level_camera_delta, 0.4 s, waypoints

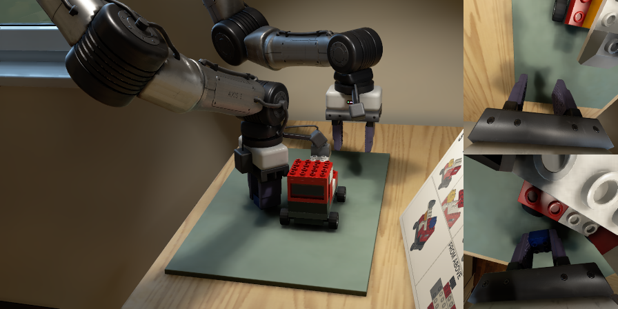R 28 510 1035, 0 100 0, 39 0 -92, 31. L 200 455 1128, 0 100 0, -95 0 30, 45. Base. Camera 537, -2 38 92, 100 6 0

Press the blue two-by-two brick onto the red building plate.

R501453499500500500487 B500500500
